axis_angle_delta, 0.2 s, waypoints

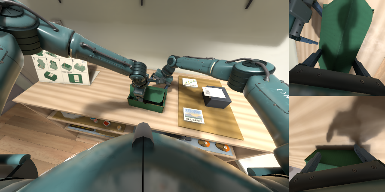R 585 -84 48, 0 40 -91, -28 -88 -39, 105. L 486 1 106, 37 -9 -92, -89 27 -38, 92. Base. Head -1 50. Camera 107 -1 514, 65 -1 -76, -1 -100 0

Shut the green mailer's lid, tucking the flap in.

right position: 0.0 0.0 0.1; rotation: 0.10 -0.94 -0.32 0.2
left position: -1.7 0.2 1.0; rotation: 0.26 0.96 0.02 13.8; gripper: 11.0
base: 0.0 0.0 0.0
